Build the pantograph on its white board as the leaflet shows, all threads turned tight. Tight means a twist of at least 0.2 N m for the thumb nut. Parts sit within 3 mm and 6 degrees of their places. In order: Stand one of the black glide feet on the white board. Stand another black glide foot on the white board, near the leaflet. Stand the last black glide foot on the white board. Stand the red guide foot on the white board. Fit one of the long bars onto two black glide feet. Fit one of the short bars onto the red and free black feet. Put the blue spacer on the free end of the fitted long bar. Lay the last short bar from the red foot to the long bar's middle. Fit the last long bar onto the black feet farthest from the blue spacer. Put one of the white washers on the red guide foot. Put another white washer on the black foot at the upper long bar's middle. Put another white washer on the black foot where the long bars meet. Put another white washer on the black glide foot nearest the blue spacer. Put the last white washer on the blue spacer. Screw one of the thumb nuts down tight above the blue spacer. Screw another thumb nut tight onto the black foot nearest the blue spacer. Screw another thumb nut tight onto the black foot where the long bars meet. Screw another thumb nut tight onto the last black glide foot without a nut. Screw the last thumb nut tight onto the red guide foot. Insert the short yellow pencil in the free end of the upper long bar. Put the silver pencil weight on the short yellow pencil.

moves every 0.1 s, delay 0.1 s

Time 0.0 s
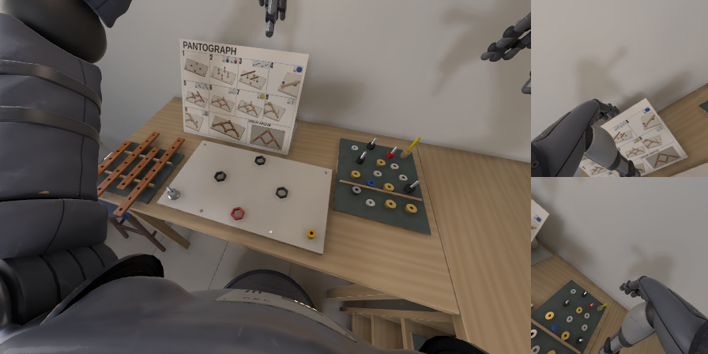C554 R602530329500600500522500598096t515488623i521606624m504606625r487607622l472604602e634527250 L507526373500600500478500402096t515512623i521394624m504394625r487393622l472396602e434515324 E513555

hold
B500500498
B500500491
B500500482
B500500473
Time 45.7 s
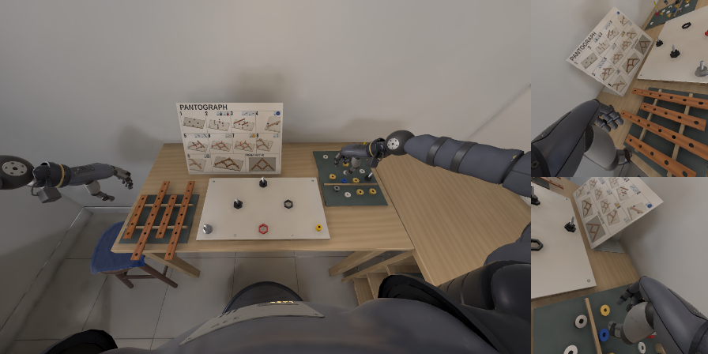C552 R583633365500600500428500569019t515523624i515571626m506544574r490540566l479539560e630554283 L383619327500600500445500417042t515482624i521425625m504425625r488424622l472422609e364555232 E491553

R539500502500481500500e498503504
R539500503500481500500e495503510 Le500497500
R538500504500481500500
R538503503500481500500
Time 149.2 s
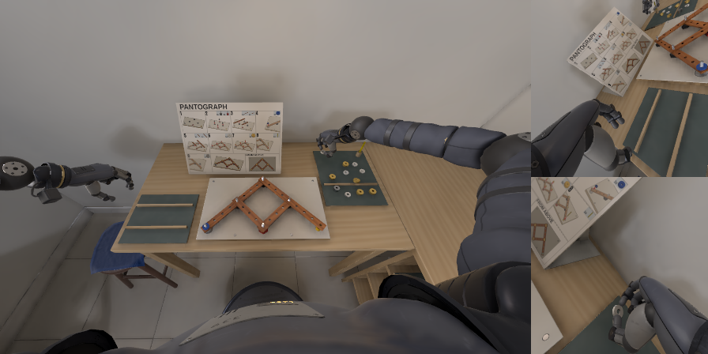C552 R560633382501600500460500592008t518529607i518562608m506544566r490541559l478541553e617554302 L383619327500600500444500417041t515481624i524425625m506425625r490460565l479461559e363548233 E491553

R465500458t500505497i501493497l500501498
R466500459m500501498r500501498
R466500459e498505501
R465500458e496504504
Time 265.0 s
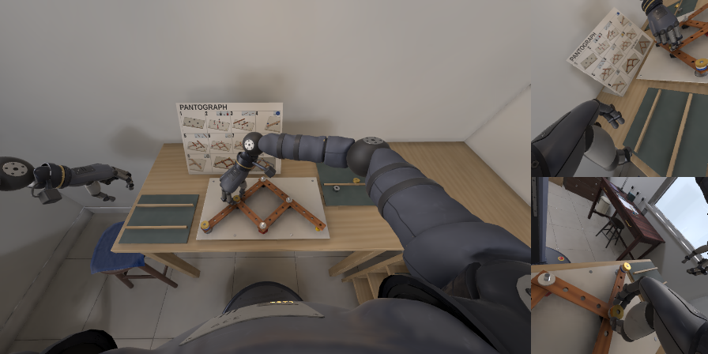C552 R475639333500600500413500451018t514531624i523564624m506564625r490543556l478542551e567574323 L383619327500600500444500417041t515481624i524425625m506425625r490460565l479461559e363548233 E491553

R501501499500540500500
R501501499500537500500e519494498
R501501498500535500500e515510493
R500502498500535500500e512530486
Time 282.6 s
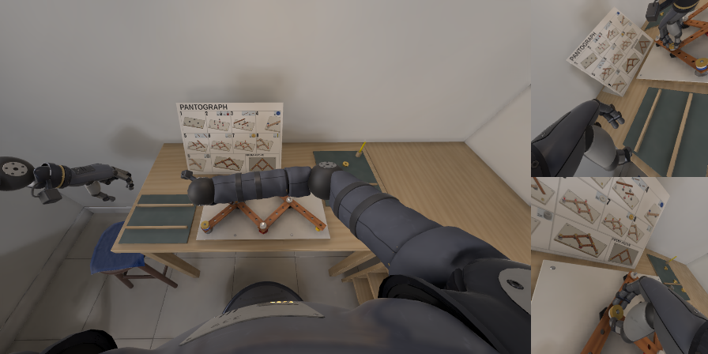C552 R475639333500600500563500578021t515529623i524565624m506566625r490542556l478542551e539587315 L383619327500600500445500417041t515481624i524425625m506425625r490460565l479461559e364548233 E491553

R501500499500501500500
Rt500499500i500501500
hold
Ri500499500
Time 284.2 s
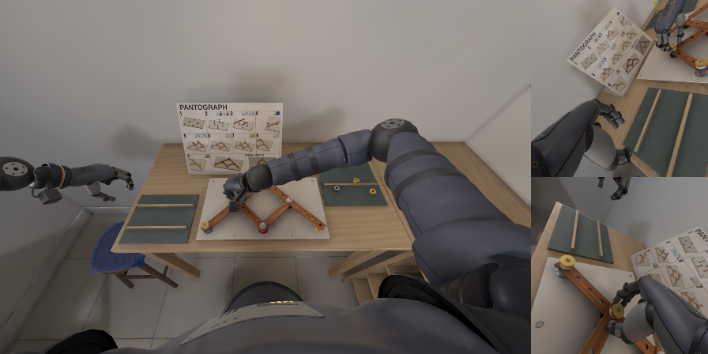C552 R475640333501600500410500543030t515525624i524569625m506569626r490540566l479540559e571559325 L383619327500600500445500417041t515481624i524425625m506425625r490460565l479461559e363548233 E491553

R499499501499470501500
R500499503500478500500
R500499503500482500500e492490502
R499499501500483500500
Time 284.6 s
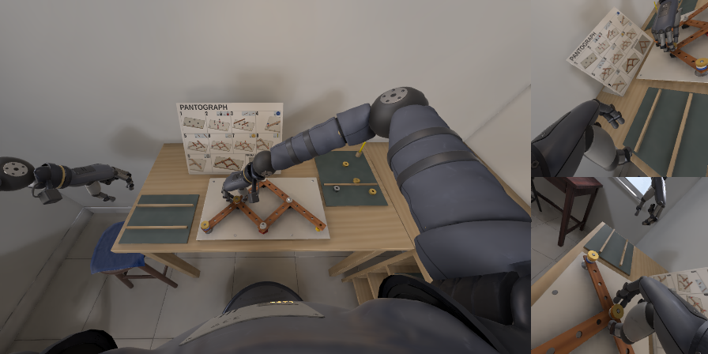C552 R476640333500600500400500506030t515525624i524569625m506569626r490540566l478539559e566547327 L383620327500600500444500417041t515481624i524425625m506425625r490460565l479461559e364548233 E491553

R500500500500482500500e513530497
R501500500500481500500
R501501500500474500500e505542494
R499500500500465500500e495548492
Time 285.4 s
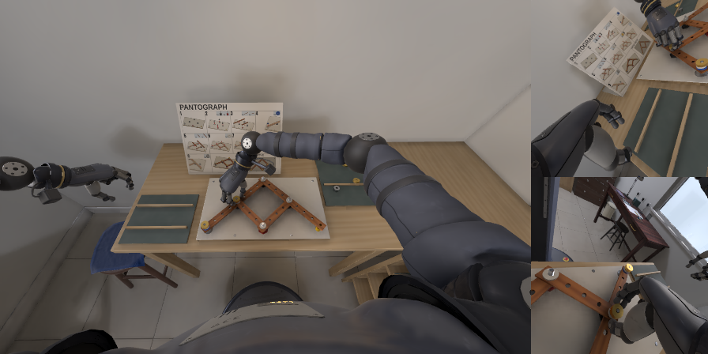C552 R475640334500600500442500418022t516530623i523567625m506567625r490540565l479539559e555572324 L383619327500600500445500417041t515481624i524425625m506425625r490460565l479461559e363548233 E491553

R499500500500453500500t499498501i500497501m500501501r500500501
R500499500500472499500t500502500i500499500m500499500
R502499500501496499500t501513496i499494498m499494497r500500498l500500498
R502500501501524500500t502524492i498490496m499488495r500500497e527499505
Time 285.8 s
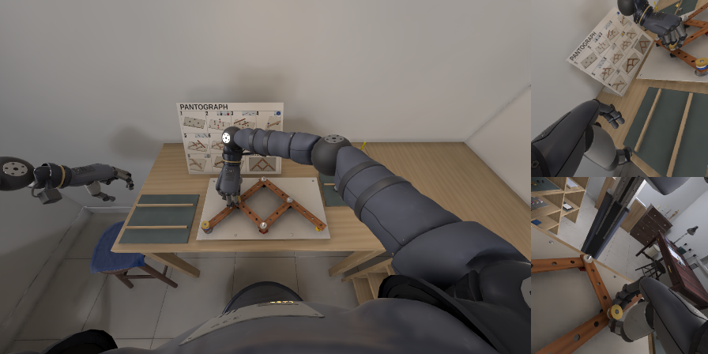C552 R475640334500600499481500402020t515529624i524565626m506564625r490540566l479539559e542572322 L383620327501600500444500417041t515481624i524425625m506425625r490460565l479461559e364548233 E491553

R502501500501545500500t502519494m500491497l501500497
R502500499500553500500t503520493i498489496m500492497r500500497e557499503
R502500499500552500500t504522492i498487496m500490496r500500497l501501497
R501500499500546500500t505524491m500489495r500500497e540489500
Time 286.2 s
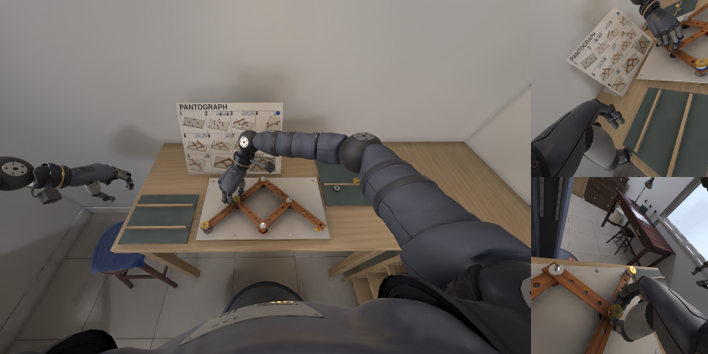C552 R475640334501600500421501439017t513532623i523565625m506563624r490540562l480539556e562571324 L383619327500600500444500417041t515481624i524425625m506425625r490460565l479461559e363548233 E491553

R501500499500541501500i498486496r500500497l500500498e529479502
R501500499500537501500r500500497l500500498
R501500499500530500500l500500498
R501500499500526500500
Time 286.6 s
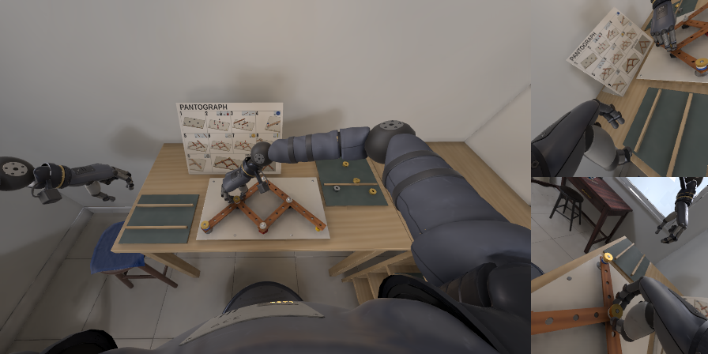C552 R475640334500600500401501489017t514532624i523565625m507563624r490540559l479540553e571562325 L383619327500600500445500417041t515481624i524425625m506425625r490460565l479461559e363548233 E491553

R501500498500524501500r500501498l500501498e497475504
R501500498500524501500 Le501499501
R500500497499527500500
R500500498499531500500t505523491r499501499l500501499
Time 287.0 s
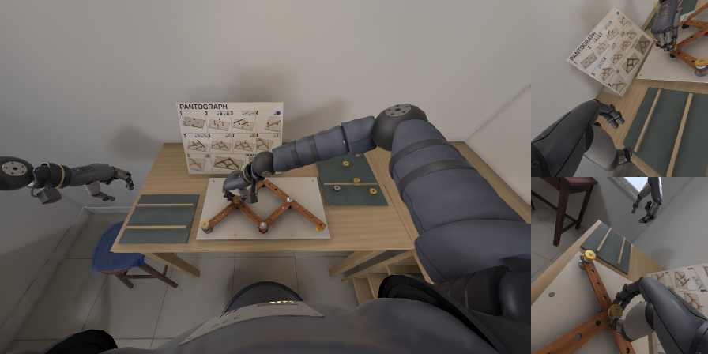C552 R476640333500600500404500528017t514532624i523564625m507563624r491541557l479541551e572558325 L383620327500600500444500417041t515481624i524425625m506425625r490460565l479461559e364547233 E491553

R500500498500533500500
R500500498501540500500
R499500498500548500500r500502499e482534494
R499500499500553500500
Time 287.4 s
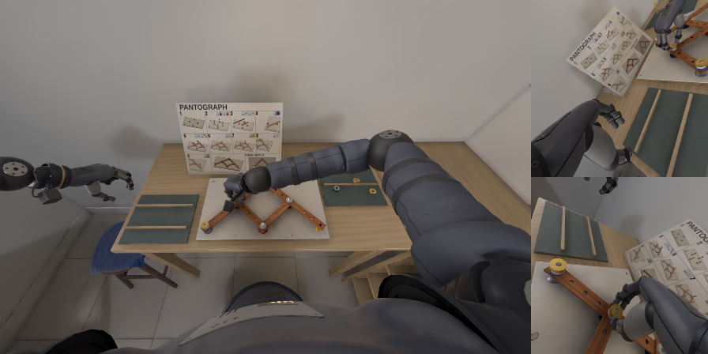C552 R475640333499600500437500578017t514532624i523565625m507563624r490542556l478541551e570572323 L383619327500600500444500417041t515481624i524425625m506425625r490460565l479461559e363547233 E491553

R498500499500554499500e459526495
R498500499500554499500
R498500499500554499500t505522492i499488496m499491497
R498500500500554499500t503510497i499495498m499496498e452522485
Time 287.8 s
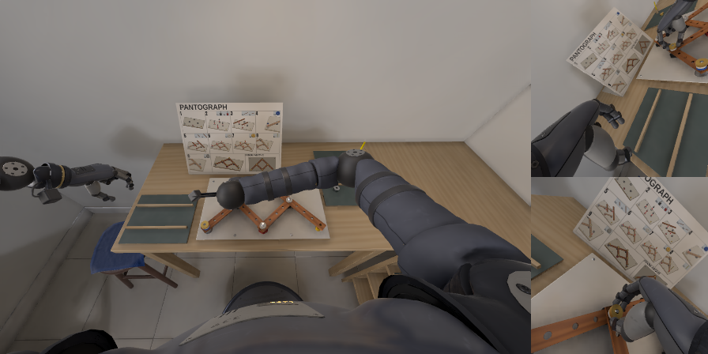C552 R475640333499600500514500599017t514531624i524564625m507563624r490543556l478541551e552584319 L383619327500600500445500417041t515481624i524425625m506425625r490460565l479461559e363547233 E491553

R498500500500553499500t501500500i500501500m500501500e453511487
R499500499500537499500t501499500i499502500m501502500e467502493
R499500499500516499500t501498500i500503500m501503500
Rt501497500i500504500m500503500
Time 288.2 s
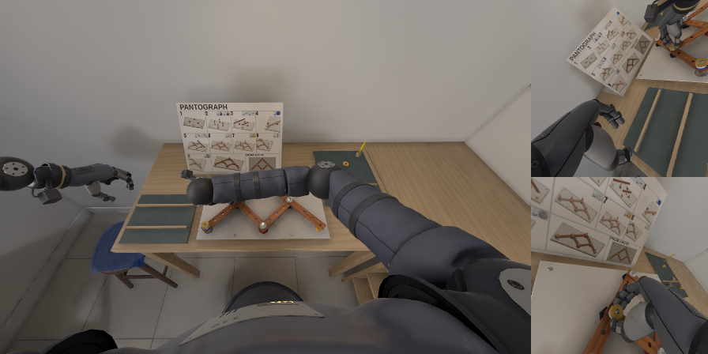C552 R475640333500600501563499578022t514529624i523566625m507566625r490543556l478541551e539587315 L383619327500600500445500417041t515481624i524425625m506425625r490460565l479461559e364547233 E491553

R501500500t501497500
R501500500499499500500i500502500m500502500
R500499500500484500500t500498500m500501500r500498504l500498502e511484511
R500500500500462500500r500499504l500498505e526473518
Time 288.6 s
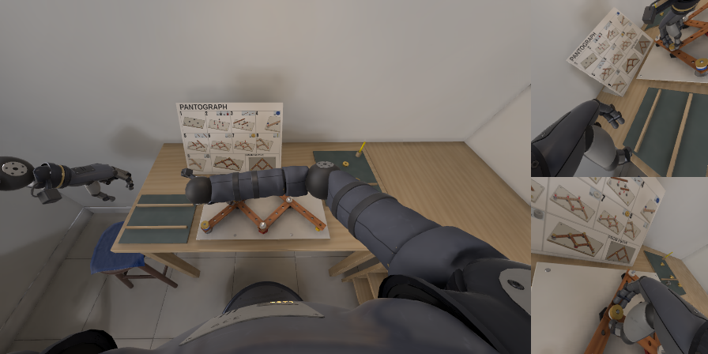C552 R474640333500600501555499583028t514526624i523569625m507568624r490543556l478541551e540584317 L383619327500600500445500417041t515481624i524425625m506425625r490460565l479461559e364547233 E491553

R502500500499450500500t501499500m500501500r500498507l500499504
R503500499499448500500l500501504
R502500499500447500500m500501501r500500503l501500504
R501499499500447500500r500500502l501499504
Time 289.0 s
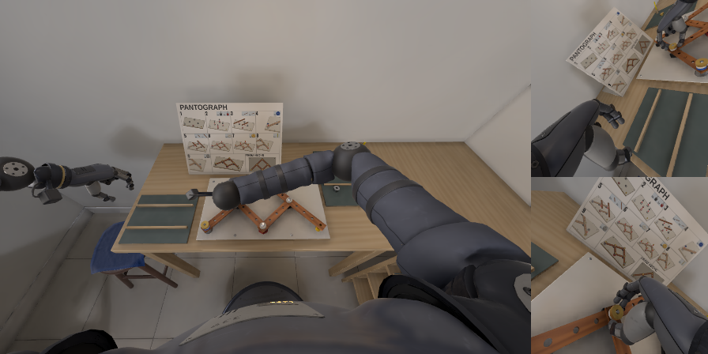C552 R475640333501600500480500598029t515525624i523569625m507569625r490541563l478540556e557575323 L383619327500600500444500417041t515481624i524425625m506425625r490460565l479461559e363547233 E491553

R501499500500447501500r500500502e540474505
R501500500499447501500
R501499500499452501500t500499501r500500502l500500501
R500499501499459501500e504465505
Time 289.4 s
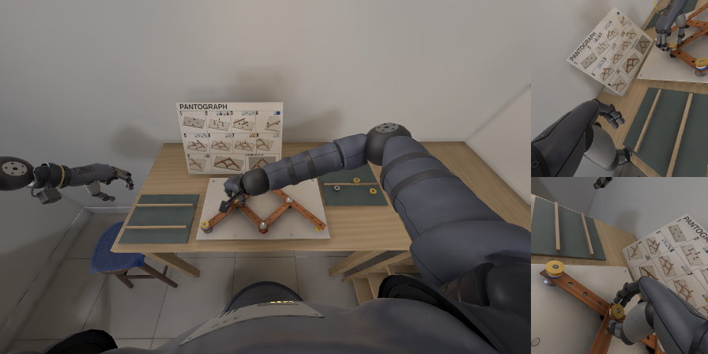C552 R475640333501600500417500556029t515525624i523569625m507569625r490541565l479539559e571562325 L383619327500600500445500417041t515481624i524425625m506425625r490460565l479461559e363547233 E491553

R500500501500464501500
R499499501500471501500
R500499502500478500500e481468503 Le500500499
R500499502500482500500e489486501 Le501500500
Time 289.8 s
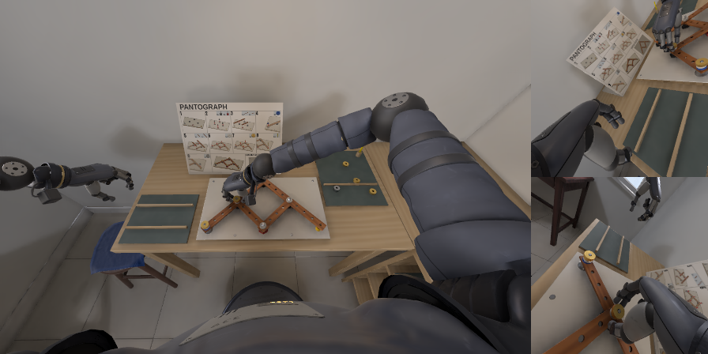C552 R476640333500600500401500513030t515524625i523569625m507570626r490541566l479539560e565547327 L383619327500600500444500417041t515481624i524425625m506425625r490460565l479461559e364547233 E491553

R500499501500484500500
R500500500500484500500e513528498
R500500500500483500500
R500500500500477500500e510542494
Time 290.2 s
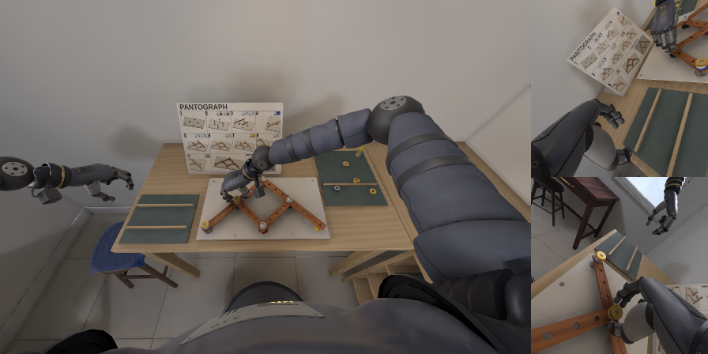C552 R475640333500600500401500488030t515524625i523569625m507570626r490541566l479539560e568555326 L383619327500600500444500417041t515481624i524425625m506425625r490460565l479461559e363547233 E491553

R500500500500467500500e501549492
R501501500499460500500t500503500i500498501m500497500
R500500500500454500500t500506499i500499500m500497499
R499500501500450500500t500504500i500498500m500497500
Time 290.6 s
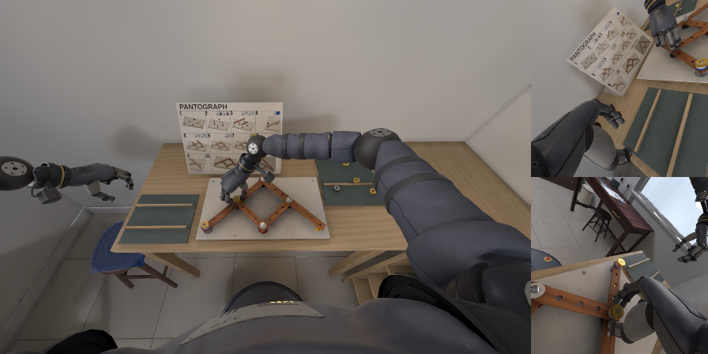C552 R475640334500600500424500436026t515526625i523568626m507568625r490541566l479539560e562570324 L383619327500600500445500417041t515481624i524425625m506425625r490460565l479461559e363547233 E491553

R499500500500447500500t500505500i500494500m500495500
R500500500500449500500t500504500i500495500e443496496
R500500500501466500500t500502500i500494500m499500500
Rt500507498i500496499m500497499
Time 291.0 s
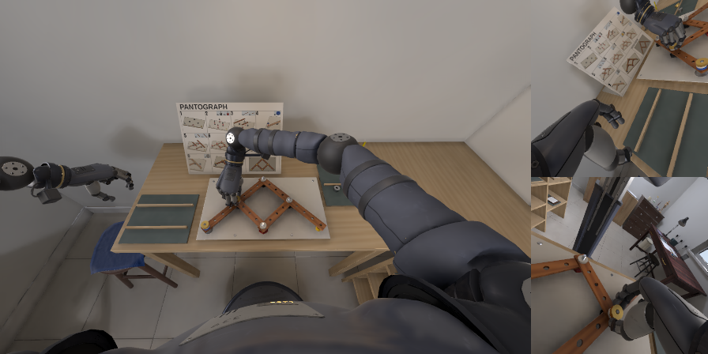C552 R475640334499600499481499402021t516529625i524565626m506565626r490541566l479539560e542571323 L383619327500600500444500417041t515481624i524425625m506425625r490460565l479461559e364547233 E491553

R502500500501516499500t501520493i499491497m500491496r500500497l500500498
R502500501500540499500t501523492i498490496m500489496l501500497
R502500500500551500500i498490496r500500497e555501504
R502500499500553500500t504524491i498488496m499488495r500500497l501501497
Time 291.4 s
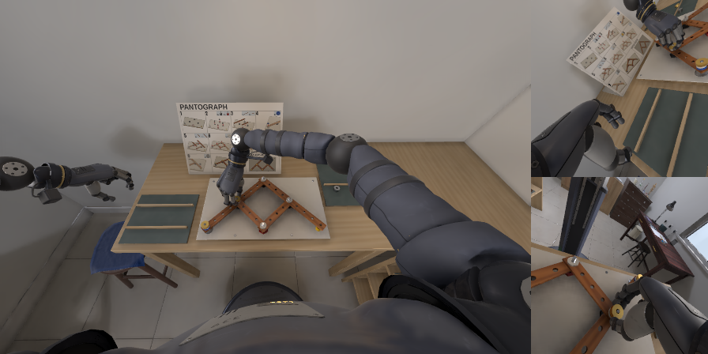C552 R475640334500600500439500421017t514531624i524564625m506564625r490541563l479539557e556571324 L383619327500600500444500417041t515481624i524425625m506425625r490460565l479461559e363547233 E491553

R501499499500548500500t505527489i498486495m499486494r500500497e544490500
R500499500500543501500t506529488i497485495m499484493r500500497l500500498e532482501
R500499500501538501500t506531486i497484494r500500497l500500498
R501499499500531500500t504527489i497486495m500487494l500500498e510473504
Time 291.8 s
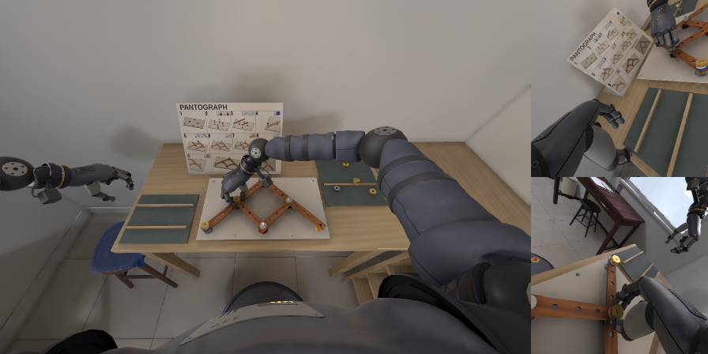C552 R475640334500600500403500476016t516532624i524564625m505563625r490541560l479540555e570565324 L383619327500600500444500417041t515481624i524425625m506425625r490460565l479461559e363547233 E491553

R500499499500526500500t503523491i498487496m501489495r500501497l500501498
R500499499500523500500l500501498e497474504
R500499499500522500500t503521492i497488496m500490496
R500500498499525500500i497488496r499501498l500501499
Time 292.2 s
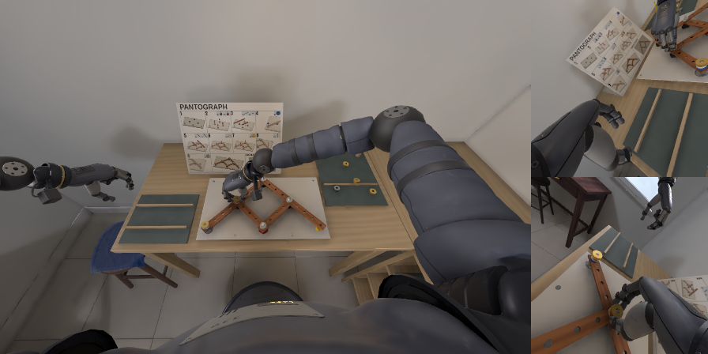C552 R475640333500600500401500512017t515532624i525564625m506564625r490541557l479541552e570555326 L383619327500600500445500417041t515481624i524425625m506425625r490460565l479461559e364547233 E491553

R500500498500529500500t503523491i497487496m500489495l500501499
R500499499500533500500t504526489i498485495m500487494r499501499
R500500499500537500500t504530487i497483494m500485493
R499500499500544500500t505530487r500501500e489533494
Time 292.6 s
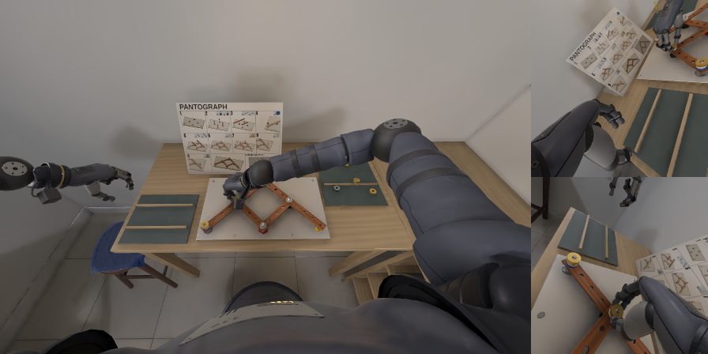C552 R475640333500600500418500557016t515532624i525564625m505564625r490542556l478542551e572567324 L383619327500600500444500417041t515481624i524425625m506425625r490460565l479461559e363547233 E491553

R499499499500551500500
R499499500501554500500e465529495
R499499500501554499500
R499499500500554499500e453525490
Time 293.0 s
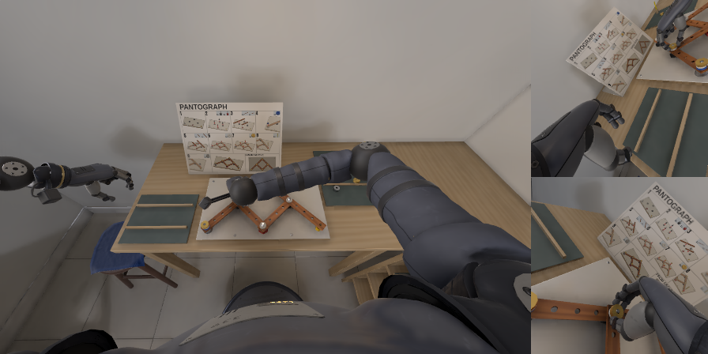C552 R475640333499600500483500598016t514532624i524564625m505563625r490543556l478542551e559579321 L383619327500600500445500417041t515481624i524425625m506425625r490460565l479461559e363547233 E491553

R499499501500555499500
R500499501500555499500e453519485
R501499500499548499500e460505490
R501499500499527499500t509531486
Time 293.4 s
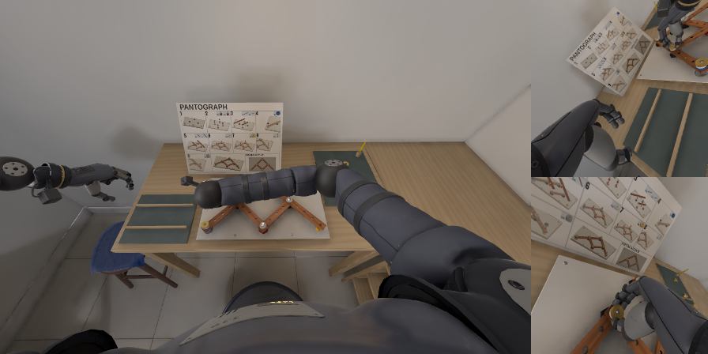C552 R475640333499600500557500582016t511532624i524563625m506564625r490543556l478542551e541587316 L383619327500600500445500417041t515481624i524425625m506425625r490460565l479461559e364547233 E491553

R501499499500509499500
Rt513531487m500484493
hold
Rt510522492i498489496m500489495
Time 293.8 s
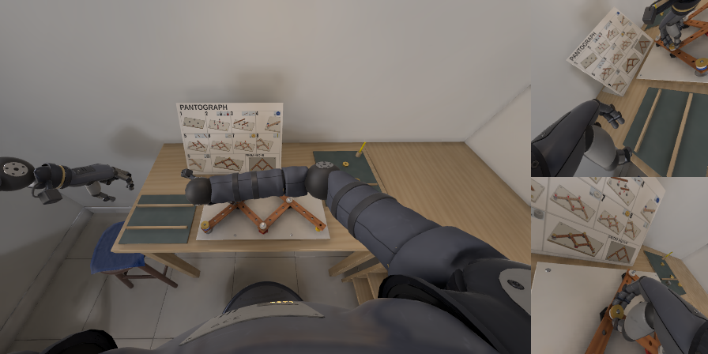C552 R475640333500600500563499578017t511532624i524563625m507564625r490543556l478542551e538587315 L383620327500600500444500417041t515481624i524425625m506425625r490460565l479461559e363547233 E491553

Rt502507498i499497499m499497499
Rt499499500i500501500m499501500
Rt499498500i500502500m499502500
Rt499497500i500503500m500504500
Rt500496500i500504500m500505500
Rt503494500i500504500r500500503l500500503
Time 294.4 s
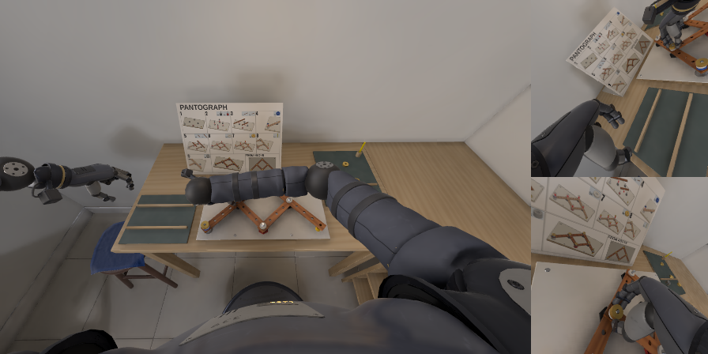C552 R475640333500600500563500577023t510529624i524567625m506567625r490543556l478542551e538587315 L383620327500600500444500417041t515481624i524425625m506425625r490460565l479461559e363547233 E491553

Rt504496500i500502500m500501500r500499504l500499504
Rt504498500r500498507l501498506
Rl500499503
Rr500500503
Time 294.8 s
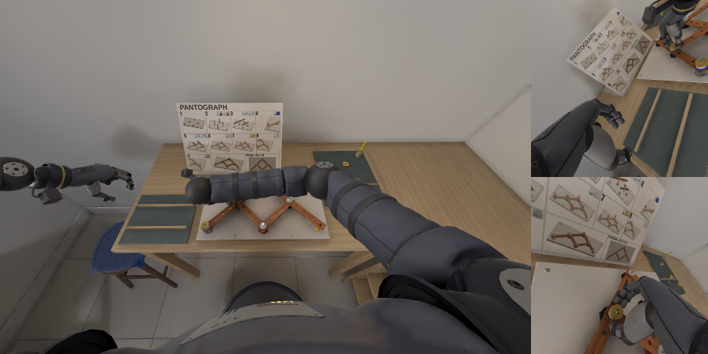C552 R475640333500600500563500577030t513524624i524569625m506569625r490541562l478540556e538587315 L383620327500600500444500417041t515481624i524425625m506425625r490460565l479461559e363548233 E491553

Rt501500500r500500502l500500502
Rr500500502
Rr500499502
hold
R500500500500496500500r500499501l501499501e503493505
R501500500500481500500e513481513
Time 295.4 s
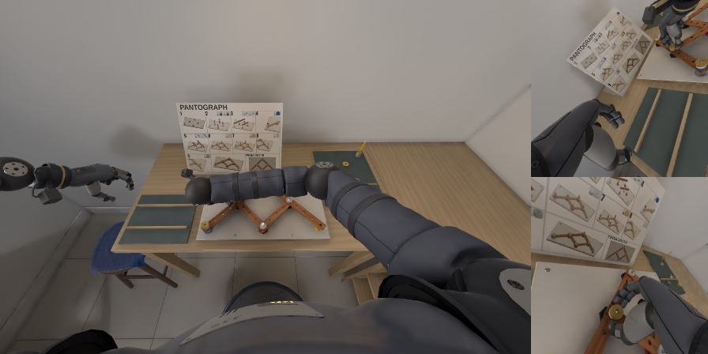C552 R475640333500600500563500578030t515524624i524569625m506569625r490540565l478540559e539586316 L383620327500600500444500417041t515481624i524425625m506425625r490460565l479461559e363548233 E491553

R501499501500466500500
R502499500500460500500
R502500499500459500500t500503500i499497500m500498500
R501499500500459501500t501507499i499496499m500497499r500500499
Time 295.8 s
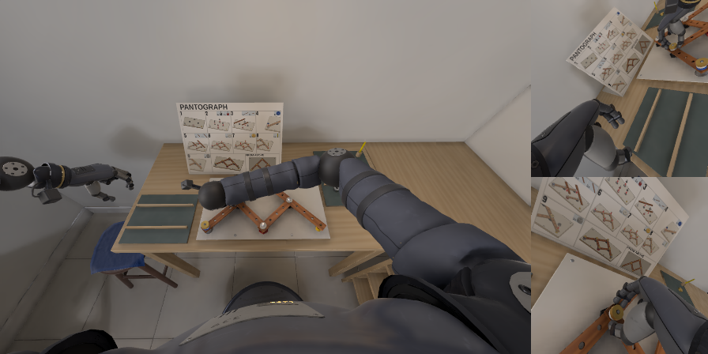C552 R475640333500600501517499599030t515524624i524569625m506569625r490540566l479539559e551578322 L383619327500600500445500417041t515481624i524425625m506425625r490460565l479461559e363547233 E491553

R500499500499463501500t500502500i500498500m500498500r500501500
R500499500500478500500t501508499i500496499m500496499r500500499l500500499
R501500500500493500500t501514496i499493498m500493498r500500497l500500497
Rl501500497
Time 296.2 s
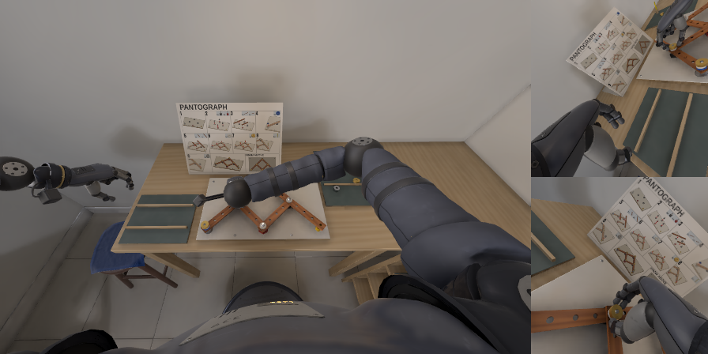C552 R475640333500600501473499596021t515530624i524566625m506565625r490540565l479539559e560574323 L383619327500600500445500417041t515481624i524425625m506425625r490460565l479461559e363547233 E491553

R500500500t501515495i499490497m500493497r500500497
Rt503525490i498485495m500488495r500500497l501501498
R500500500500503500500t503527489i498484495m500487495l500500498
R499500500500515500500t504528489i498484495m499487495r500500497l500500498e487504499
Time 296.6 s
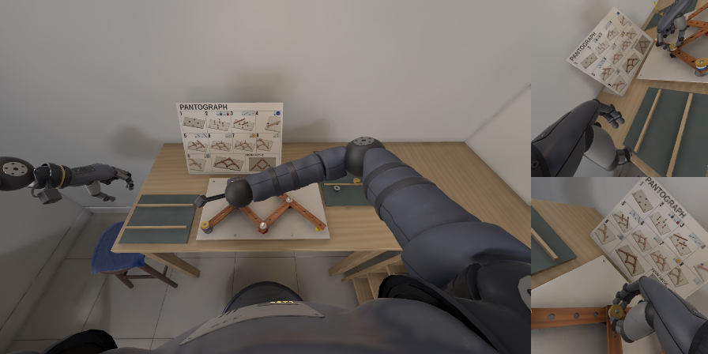C552 R475640333500600500474500597017t515532623i524565624m506563624r490540562l479540556e559574323 L383619327500600500444500417041t515481624i524425625m506425625r490460565l479461559e363547233 E491553

R499500500500526500500t504528488i498484495m499487495r500500497l500500498
R499500500500530500500l500501498
R500500500500531500500t508529488r500501498l500501498e474513493
R500500500500531500500
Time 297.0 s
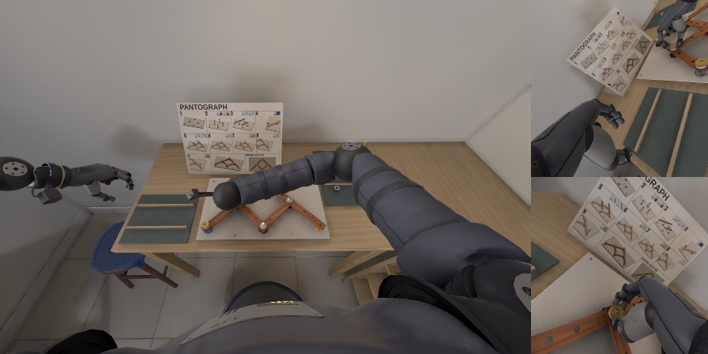C552 R475640333500600500512500599016t509532623i525562624m506564625r490540559l479540553e550579321 L383619327500600500445500417041t515481624i524425625m506425625r490460565l479461559e364547233 E491553

R500500500500531499500t513528488m499485493r500501498l500501499
R501500500500531499500e475509492
R501500500500528500500t515529488r499501499l500501499e478499496
R499499500500517500500t516528488i496486495m500488495r499502499
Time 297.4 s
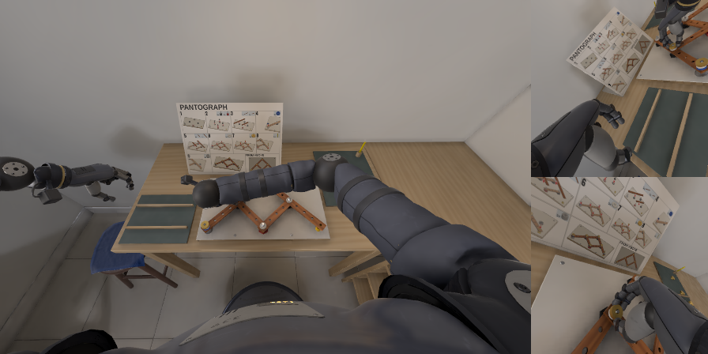C552 R475640333500600500555500583013t507533622i525563625m505561623r490541557l478541552e539582318 L383619327500600500444500417041t515481624i524425625m506425625r490460565l479461559e363547233 E491553

hold
Rt518528488i495484494m501489495
hold
Rt513520493i497488496m500492497
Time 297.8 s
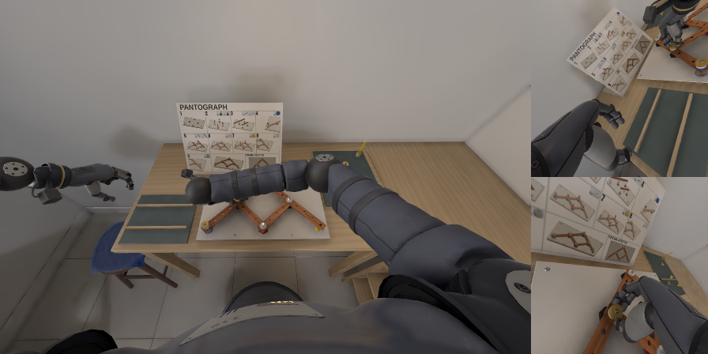C552 R475640333500600500563500578014t507533622i525563625m505562624r490542556l478542551e538582317 L383619327500600500445500417041t515481624i524425625m506425625r490460565l479461559e363547233 E491553

Rt504506499i499496499m499497499
Rt500499500i501500500m499501500
Rt500498500i500502500m500502500
Rt501497500i500504500m500503500
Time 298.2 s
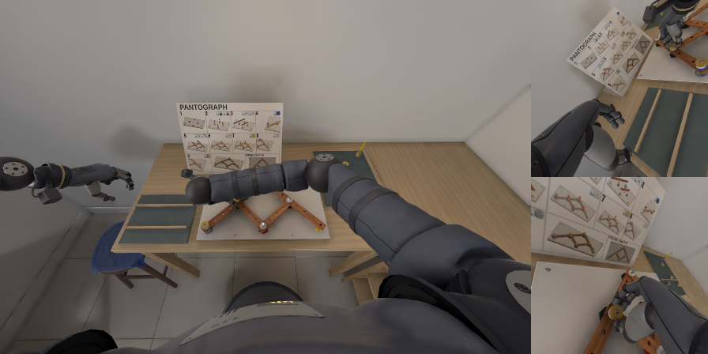C552 R475640333500600500563500578018t506531622i526565625m504564624r490543556l478542551e538582317 L383619327500600500445500417041t515481624i524425625m506425625r490460565l479461559e363547233 E491553

R500500500t501497500i500504500m500504500
Rt501497500i500504500
Rt501497500i500501500r500499501l500500501
Rt504497501i499500500m501501500r500500503l501498503
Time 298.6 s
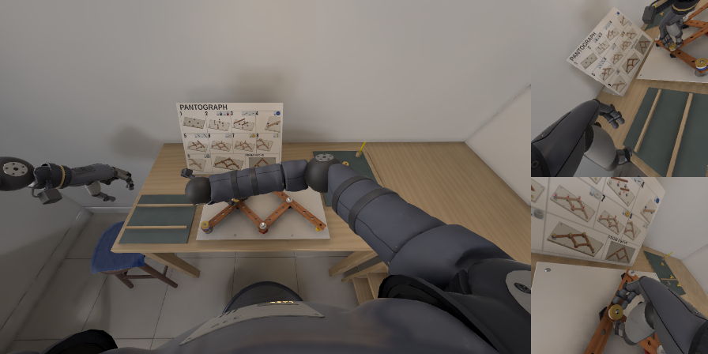C552 R475640333500600500563500578025t507528622i525569625m504567624r490542556l478542551e538582317 L383619327500600500444500417041t515481624i524425625m506425625r490460565l479461559e363547233 E491553

Rt506497501i499500500m501501500r500499503l501498505
Rt506498501m501501501r500499507l500499503
Rt504499501i499501500m501501501l500500502
Rt503499501m501501501r500500504l500500502
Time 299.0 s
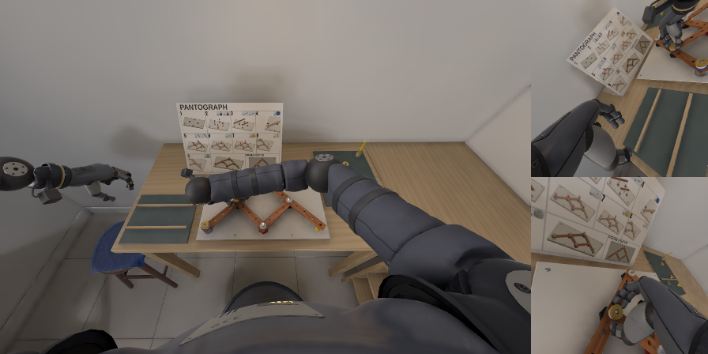C552 R475640333500600500563500578029t513525624i524569625m506569625r490541563l478540555e538582317 L383619327500600500444500417041t515481624i524425625m506425625r490460565l479461559e363547233 E491553

R501498500r500500502
R501492500r500500502
R504484502500499500500t500496500i500504500m500505500l501500502e504487507
R516478507500495500500t500496500r500499501e519479513
